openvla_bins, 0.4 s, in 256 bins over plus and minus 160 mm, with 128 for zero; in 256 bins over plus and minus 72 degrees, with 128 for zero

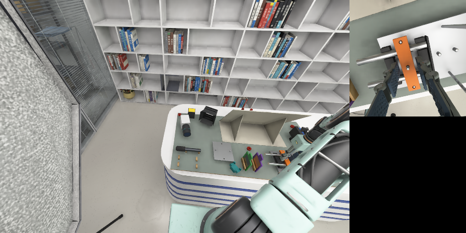R 653 239 765, -1 70 71, 99 9 -8, 36. Base. Camera 787, 0 -70 -72

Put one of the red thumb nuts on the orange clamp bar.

127 114 115 128 128 127 67 128 128 128
